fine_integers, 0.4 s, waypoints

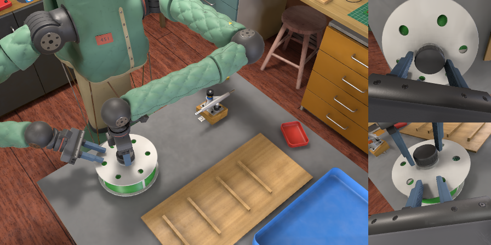R 587 -277 86, 53 72 -45, 81 -59 0, 30. L 636 -209 102, 0 1 -100, 97 -22 0, 68. Camera 1379 -436 1168, -54 34 -77, 53 85 0
58665,-27724,8558,-20817,-10620,-12812,2968,63634,-20892,10177,-24522,-19533,-69,6818

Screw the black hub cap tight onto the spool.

58685,-27714,7833,-20990,-10705,-12603,2968,63656,-20928,10134,-28373,-13310,-87,5495
